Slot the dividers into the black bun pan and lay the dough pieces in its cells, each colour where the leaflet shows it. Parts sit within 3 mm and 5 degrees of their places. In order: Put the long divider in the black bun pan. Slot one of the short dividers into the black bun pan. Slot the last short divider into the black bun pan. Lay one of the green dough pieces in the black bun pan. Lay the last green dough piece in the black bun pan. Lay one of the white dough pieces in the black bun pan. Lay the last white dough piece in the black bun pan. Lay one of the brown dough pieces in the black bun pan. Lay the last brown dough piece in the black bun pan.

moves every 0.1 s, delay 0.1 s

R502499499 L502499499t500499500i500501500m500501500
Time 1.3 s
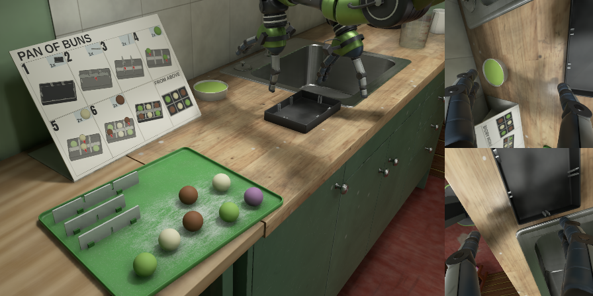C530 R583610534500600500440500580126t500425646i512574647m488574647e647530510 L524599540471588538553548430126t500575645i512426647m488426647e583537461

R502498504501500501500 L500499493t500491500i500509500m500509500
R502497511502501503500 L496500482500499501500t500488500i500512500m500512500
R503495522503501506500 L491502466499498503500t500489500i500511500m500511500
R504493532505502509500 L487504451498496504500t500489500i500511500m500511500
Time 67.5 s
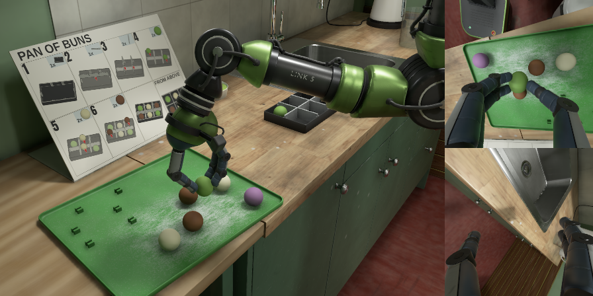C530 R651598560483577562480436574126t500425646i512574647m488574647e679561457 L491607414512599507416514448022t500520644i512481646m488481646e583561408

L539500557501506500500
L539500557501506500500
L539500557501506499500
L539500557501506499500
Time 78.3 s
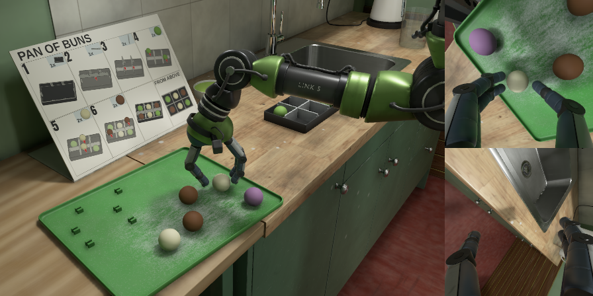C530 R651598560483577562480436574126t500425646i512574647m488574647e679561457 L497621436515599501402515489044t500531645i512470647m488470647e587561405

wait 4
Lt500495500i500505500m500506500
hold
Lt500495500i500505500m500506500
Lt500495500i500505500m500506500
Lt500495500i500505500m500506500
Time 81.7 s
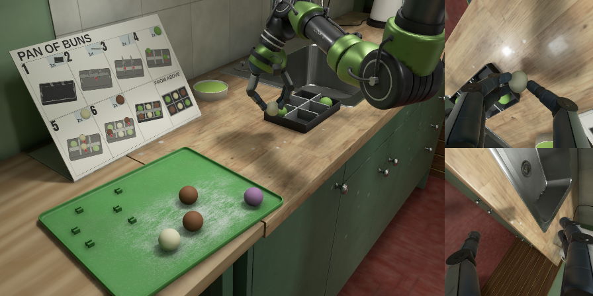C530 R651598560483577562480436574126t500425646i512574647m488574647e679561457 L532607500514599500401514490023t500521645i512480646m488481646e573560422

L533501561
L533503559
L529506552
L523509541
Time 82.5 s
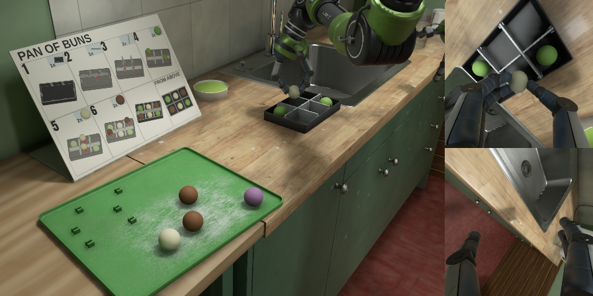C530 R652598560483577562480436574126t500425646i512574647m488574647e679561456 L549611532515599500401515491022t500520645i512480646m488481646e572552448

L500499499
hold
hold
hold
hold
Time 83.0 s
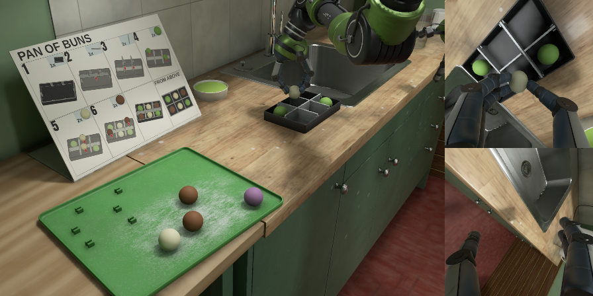C530 R652598560483577562480436574126t500425646i512574647m488574647e679561456 L549611533515599501402515491022t500520645i512480646m488481646e572552448

hold
hold
L500504498500501500500
L500508498
L500511498
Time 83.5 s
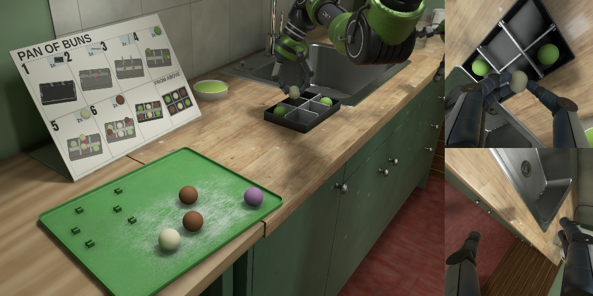C530 R652598560483577562480436574126t500425646i512574647m488574647e679561456 L549613533515599501401515492022t500520645i512480646m488481646e572552448

L500512499
L500513499
L500515499
L500515499
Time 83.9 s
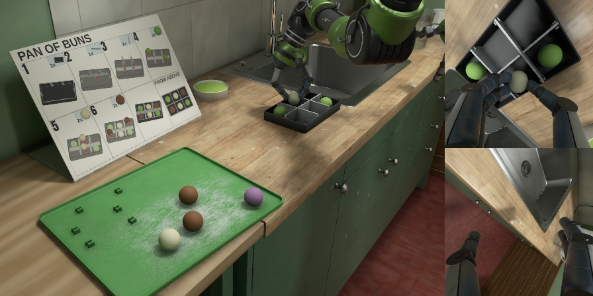C530 R652598560483577562480436574126t500425646i512574647m488574647e679561456 L549617533515599501401515492022t500520645i512480646m488481646e572552448

L500513499
L500509499
L500506499
hold
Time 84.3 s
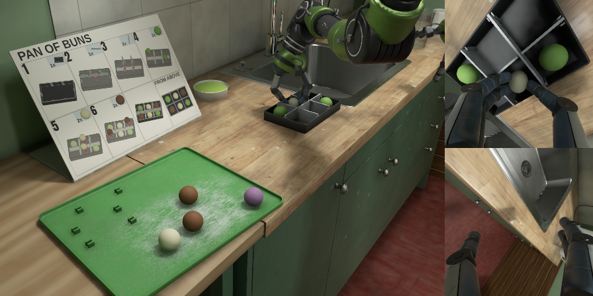C530 R652598560483577562480436574126t500425646i512574647m488574647e679561456 L549621533515599501401515492022t500520645i512480646m488482646e572552449

hold
hold
Lt500495498i500504499m500504499
Lt500498500i500501500m500501500
Lt500501500i500499500m500499500
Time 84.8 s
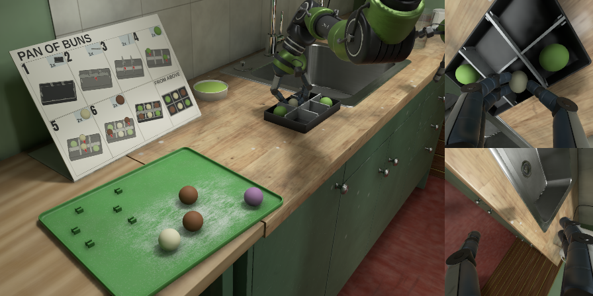C530 R652598560483577562480436574126t500425646i512574647m488574647e679561456 L549621533515599501401515492022t500520645i512480646m488482646e572552449

Lt500502500i500498500m500498500
Lt500504500i500497500m500496500
hold
Li500497500
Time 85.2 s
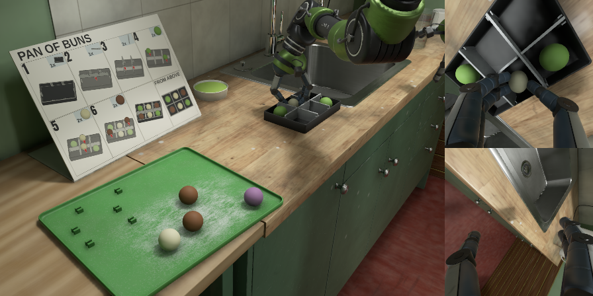C530 R652598560483577562480436574126t500425646i512574647m488574647e679561456 L549621533515599501401515492025t500522645i512478646m488481646e572552449

Lt500504501m500496501
Lm500495501
Li500497500m500495501
L500500498t500505500m500494501
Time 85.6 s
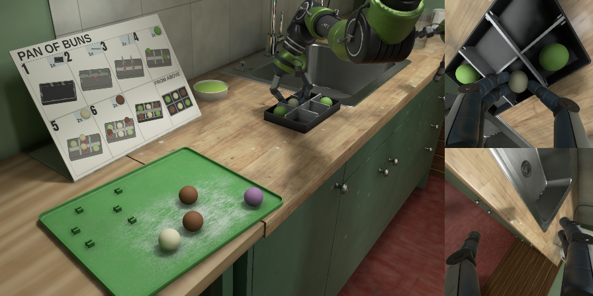C530 R652598560483577562480436574126t500425646i512574647m488574647e679561456 L549621533515599501401515492027t500522645i512477646m488480646e572552449

L500499498
L499496498m500494500
L499488498m500494501
L498479496t500504501m500494501
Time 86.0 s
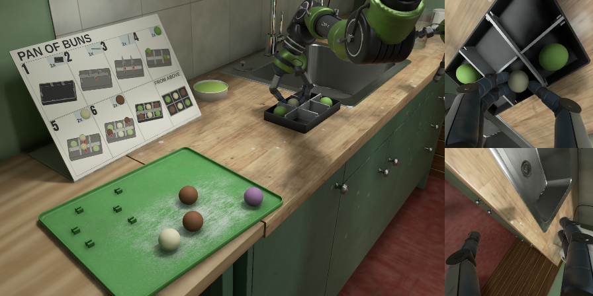C530 R652598560483577562480436574126t500425646i512574647m488574647e679561456 L549621533515599501401515492030t500524644i512476646m488478646e572552449

L494470486501498500500t500502501i500501501m500499501
L487466473501497500500t500499500i500501500m500501500
L480471459500496500500t500498500i500501500m500502500
L474480448500495500500
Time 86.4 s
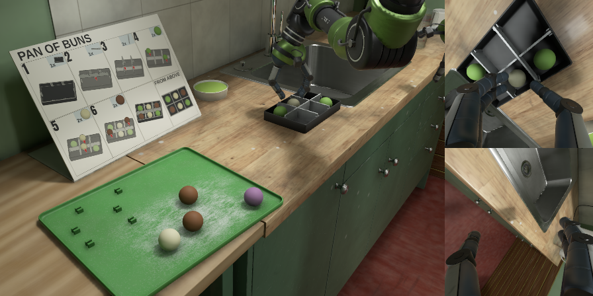C530 R652598560483577562480436574126t500425646i512574647m488574647e679561456 L547612529515599502402515491036t500527645i512475647m488474647e572554444

L471489442499494500500
L469495439499494500500
L469498439499494500500
L470500438500494500500
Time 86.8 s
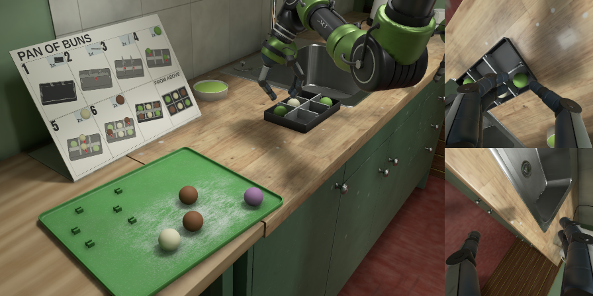C530 R651598560483577562480436574126t500425646i512574647m488574647e679561456 L538607511515599503402515485033t500526645i512476646m488475647e572558430

L470500439500494500500
L470500439500494501500
L470499439499494501500
L470500439499494501500
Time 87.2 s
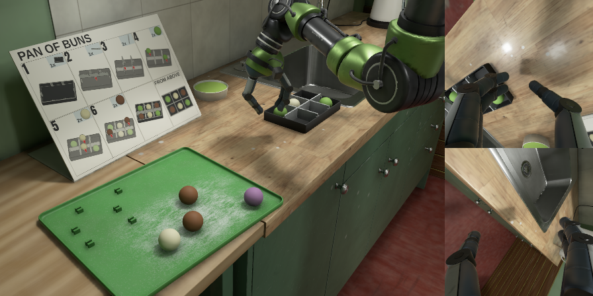C530 R651598560483577562480436574126t500425646i512574647m488574647e679561456 L527607491515599504404515478033t500526645i512476646m488475647e575561416

L470500439499494500500
L470500439499494500500
L470499439500494500500
L470499439500494501500
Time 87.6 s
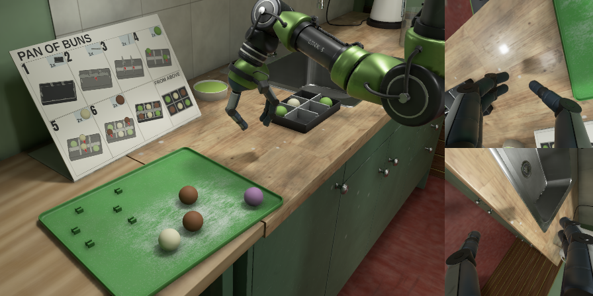C530 R651598560483577562480436574126t500425646i512574647m488574647e679561457 L516607470515599505406515471033t500526645i512476646m488475647e580561407

L470500439499494501500
L470500439499494501500
L470500439499494501500
L470499439499494501500
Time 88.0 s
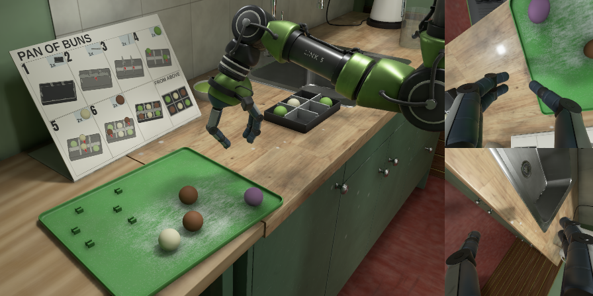C530 R651598560483577562480436574126t500425646i512574647m488574647e679561457 L506607450514599506408516464033t500526645i512476646m488475647e584561404

L470499439499494501500
L470499439499494501500
L469500439499494501500
L469500439500493500500
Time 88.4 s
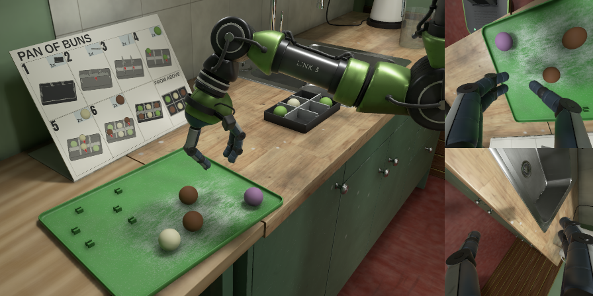C530 R651598560483577562480436574126t500425646i512574647m488574647e679561457 L494607427514599507411515457033t500526645i512476646m488475647e584561407

L469501439499493500500
L469501439499494501500
L470503440499494501500
L472506443499495501500
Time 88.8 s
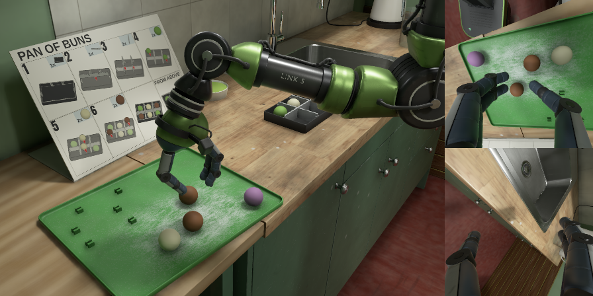C530 R651598560483577562480436574126t500425646i512574647m488574647e679561457 L485607409513599508414515451033t500526645i512476646m488475647e578561408

L477510454500496500500
L484512467499497500500
L492510481
L497505492499499501500
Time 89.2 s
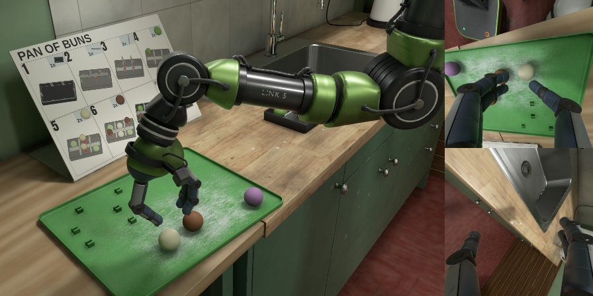C530 R651598560483577562480436574126t500425646i512574647m488574647e679561457 L476611392513599508417516446033t500526645i512476646m488475647e568561407

L500501497
hold
hold
hold
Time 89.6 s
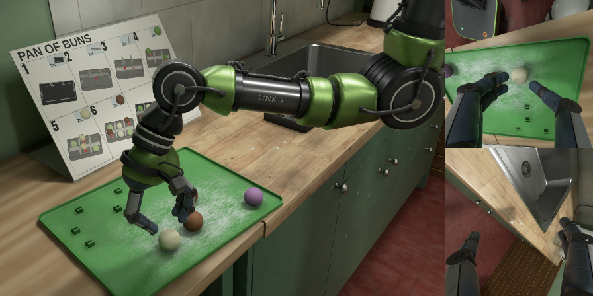C530 R651598560483577562480436574126t500425646i512574647m488574647e679561457 L475612391512599508417515446033t500526645i512476646m488475647e568561407

L500509501t500505500i500494500m500495500
L499518503
L499524503500499500500
L500523502t500502500i500498500
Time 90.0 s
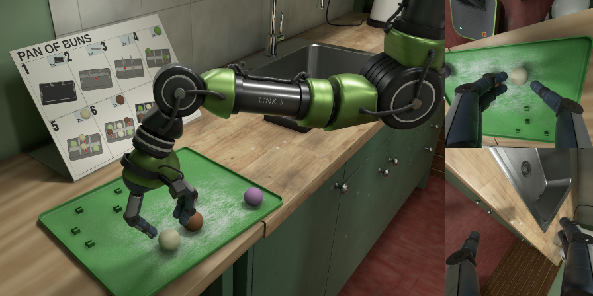C530 R651598560483577562480436574126t500425646i512574647m488574647e679561457 L475615391512599508417515446040t500529645i512472646m488472647e568561407

L501515500
L501507500
hold
hold
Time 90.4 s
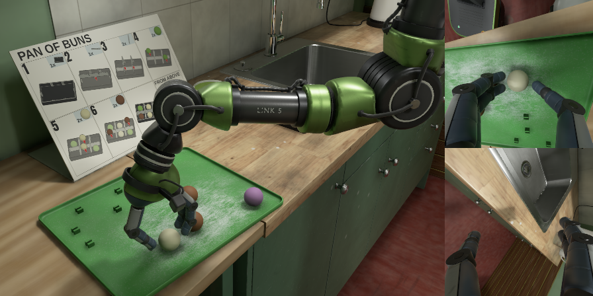C530 R651598560483577562480436574126t500425646i512574647m488574647e679561457 L475621392512599508418515445043t500531645i512470646m488471647e568561407

hold
Lt500495500i500505500m500506500
hold
Lt500495500m500506500
Lt500495500i500505500m500506500
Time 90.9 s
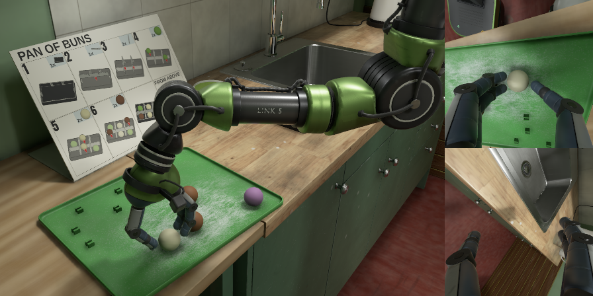C530 R651598560483577562480436574126t500425646i512574647m488574647e679561457 L475621392512599508418515445037t500527645i512473646m488474647e568561407

Lt500495500i500505500m500506500
Lt500495500m500506500
Lt500501500i500505500m500501499
L501500499t500498499i500501500m500503499
